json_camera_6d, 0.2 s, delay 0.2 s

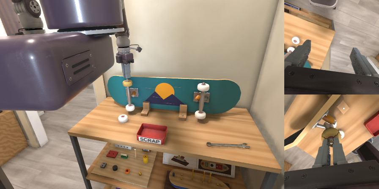R -85 -105 853, 7 91 40, 62 28 -74, 12. L -389 -101 632, 6 91 41, -99 0 15, 94. Base. Camera 495, -6 -91 -41
{"right": {"position": [-0.085, -0.105, 0.853], "rotation": [0.784, -0.296, 0.545, 0.617, 0.279, -0.736], "gripper": 0.012}, "left": {"position": [-0.389, -0.101, 0.632], "rotation": [-0.134, 0.415, -0.900, -0.989, 0.000, 0.147], "gripper": 0.094}, "base": [0.000, 0.000, 0.000]}

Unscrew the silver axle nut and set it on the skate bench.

{"right": {"position": [-0.088, -0.110, 0.825], "rotation": [0.842, -0.265, 0.469, 0.535, 0.307, -0.787], "gripper": 0.009}, "left": {"position": [-0.390, -0.101, 0.632], "rotation": [-0.134, 0.414, -0.900, -0.989, -0.001, 0.146], "gripper": 0.094}, "base": [0.000, 0.000, 0.000]}
